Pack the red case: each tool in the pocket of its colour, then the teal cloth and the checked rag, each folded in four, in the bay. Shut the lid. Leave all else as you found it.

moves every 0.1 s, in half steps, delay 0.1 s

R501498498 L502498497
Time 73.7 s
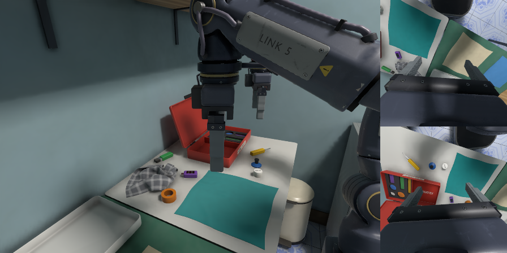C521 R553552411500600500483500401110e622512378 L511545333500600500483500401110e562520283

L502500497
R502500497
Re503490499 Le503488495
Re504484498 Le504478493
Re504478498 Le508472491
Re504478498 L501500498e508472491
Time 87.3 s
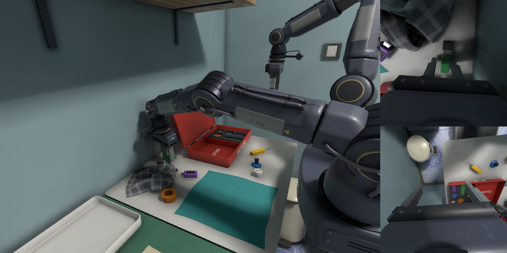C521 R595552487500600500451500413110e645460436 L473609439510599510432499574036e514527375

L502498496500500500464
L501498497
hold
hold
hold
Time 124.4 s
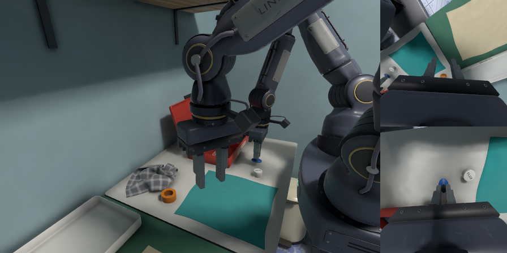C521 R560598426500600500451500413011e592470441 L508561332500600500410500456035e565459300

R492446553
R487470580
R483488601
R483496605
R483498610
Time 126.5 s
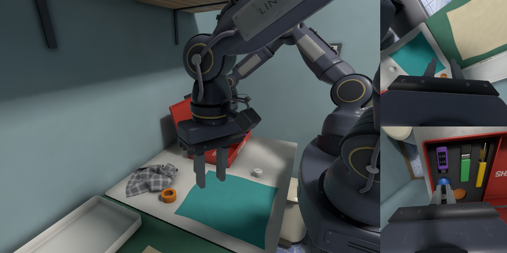C521 R546598497500600500451500413011e600487471 L508561332500600500410500456035e565459300

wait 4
R502504499504500507500
R501510497507500512500
R501514497509500516500
R501514497508500514500
R501512497505500509500
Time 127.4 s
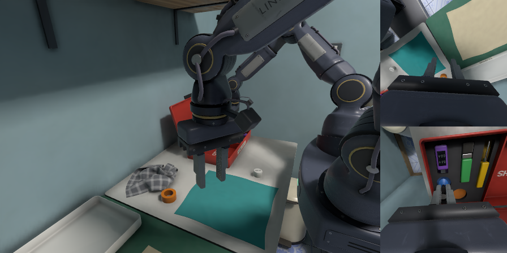C521 R546600497491599505451500413011e602486471 L508561332500600500410500456035e565459300

R502508499
R503504498
hold
R505500497
R503500498498500497500
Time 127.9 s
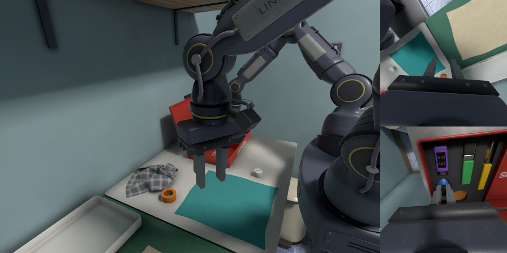C521 R547602496490599506451500413011e602486471 L508561332500600500410500456035e565459300

R502504499495500491500
R500508500492500486500
R499508498492500486500
R499506498494500490500
hold
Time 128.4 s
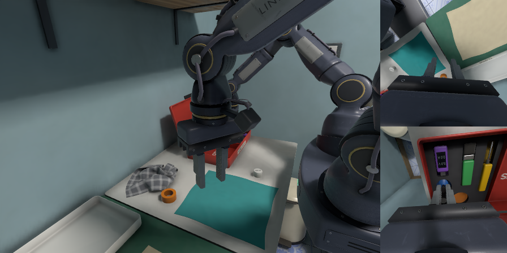C521 R546604496499600501451500413011e598490473 L508561332500600500410500456035e565459300

R500500500
hold
hold
R502498499500500500512
hold
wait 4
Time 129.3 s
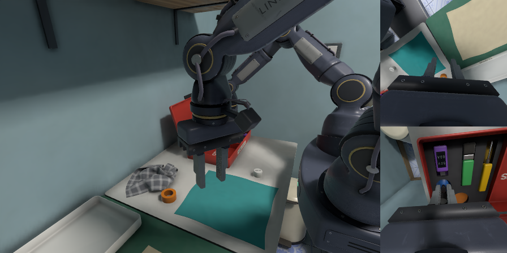C521 R546604497500600500451500413023e598490473 L508561332500600500410500456035e565459300

hold
hold
R501472497
R497446490500500500540
R481438467500500500540
R465452441500500500540
